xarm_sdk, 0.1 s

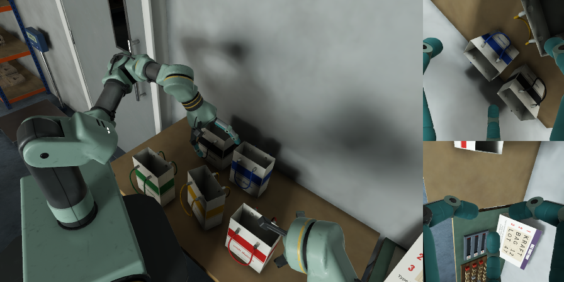R 440 -199 1218, 44 25 -86, 90 -6 44, 40, tips 0 -28 132, 24 14 132, -24 14 132. L 440 200 1219, 45 -25 -86, -89 -6 -45, 130, tips 0 73 147, 63 -37 147, -63 -37 147. Base. Camera 91 -340 1801, 38 63 -68, 88 -47 6
right.set_servo_cartesian([440.3, -198.6, 1218.2, 152.8, -14.5, 93.8])
right.set_gripper_position(238)
right.move_thumb(0.0, -28.0, 132.5)
right.move_index(24.1, 14.2, 132.1)
right.move_middle(-24.2, 13.8, 132.4)
left.set_servo_cartesian([439.5, 199.8, 1218.5, -152.5, -14.5, -93.7])
left.set_gripper_position(780)
left.move_thumb(0.0, 73.3, 146.7)
left.move_index(63.2, -36.7, 146.6)
left.move_middle(-63.3, -36.8, 147.0)
base.move(0.0, 0.0, 0.0)

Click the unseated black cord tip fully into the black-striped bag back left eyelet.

finish()
